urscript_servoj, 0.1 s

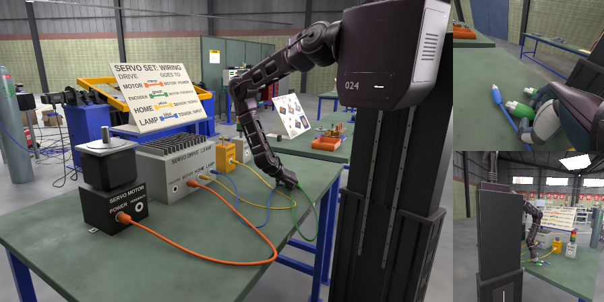R joints 26 69 -120 98 -103 42 82, -48 -365 4, -31 -38 -88, -78 63 0, 10, tips 14 23 91, 15 54 92, 5 37 63, -8 34 56, -18 33 50. Torso joints 867. Base. Camera 754 335 471, -56 -77 -29, -81 59 -1
servoj([0.4471, 1.1999, -2.0933, 1.7142, -1.7989, 0.7340, 1.4398])
rq_move(223)
set_thumb([0.014, 0.023, 0.091])
set_index([0.015, 0.054, 0.092])
set_middle([0.005, 0.037, 0.063])
set_ring([-0.008, 0.034, 0.056])
set_little([-0.018, 0.033, 0.050])
set_torso([0.867])
set_base([0.000, 0.000, 0.0000])

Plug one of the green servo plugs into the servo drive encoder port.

rq_move(255)
set_thumb([0.015, 0.035, 0.085])
set_index([0.017, 0.041, 0.085])
set_middle([0.005, 0.037, 0.060])
set_ring([-0.008, 0.034, 0.053])
set_little([-0.018, 0.033, 0.048])
set_base([0.000, 0.000, 0.0002])
